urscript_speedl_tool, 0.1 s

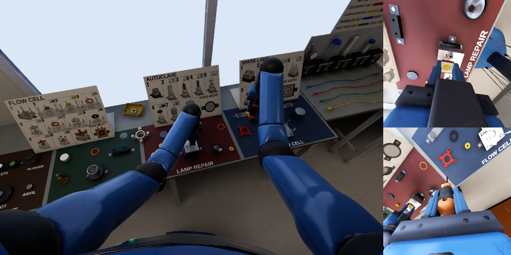R 281 639 544, 0 100 0, 96 0 -29, 32. L 0 806 481, 0 100 0, 24 0 -97, 29. Base. Camera 910, 0 82 57, 100 0 0

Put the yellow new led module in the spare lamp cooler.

speedl(in_tool([0.000, 0.000, 0.000, 0.00, 0.00, 0.00]), a=5) # right
rq_move(254) # right
speedl(in_tool([-0.011, 0.024, 0.040, -0.17, 0.19, 0.02]), a=5) # left
rq_move(186) # left
set_base([0.000, 0.000, 0.00])
